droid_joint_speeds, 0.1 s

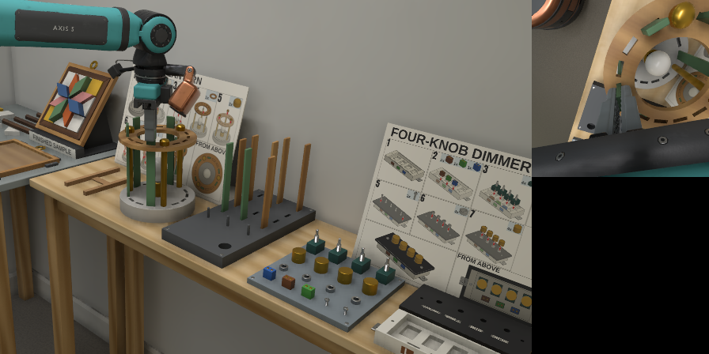R joints 24 -1 96 0 85 41, 598 -241 208, 0 0 -100, 91 42 0, 5. Camera -409 -1043 619, 83 42 -36, 47 -88 7

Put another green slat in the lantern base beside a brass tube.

[0.00, 0.00, 0.00, 0.00, 0.00, 0.00, 0.78]
